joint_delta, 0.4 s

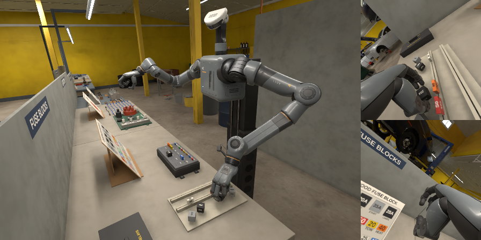R joints 24 61 -16 129 28 -72 51, 602 -246 434, 40 1 -92, 92 0 40, 13, tips 17 26 108, 26 67 109, 6 44 75, -13 41 67. L joints -53 55 -10 119 -16 -37 87, 273 434 45, 1 -1 -100, -86 -52 0, 41, tips 17 -18 123, 26 -75 125, 6 -75 124, -13 -40 67. Torso joints 803. Base. Camera 587 1027 626, -24 -91 -33, -96 28 -6

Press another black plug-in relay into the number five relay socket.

R500500500500500500500501t500500500i500500500m500500500r500500500 L502499499498499500500488t500494500i499508500m500507500r500500499
